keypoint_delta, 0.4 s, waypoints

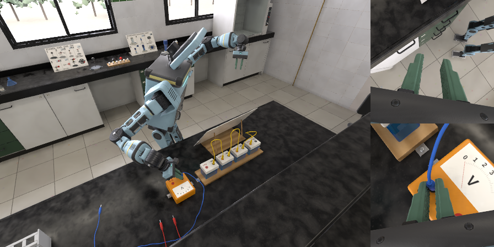R -51 881 619, 61 79 4, 6 0 -100, 10. L 403 592 1415, -14 87 -47, -96 0 28, 26. Base. Camera 956, -2 63 78, 100 3 0

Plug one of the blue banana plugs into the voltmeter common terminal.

R488510499518484491517484511 L499500499502501501502500501 B500500500
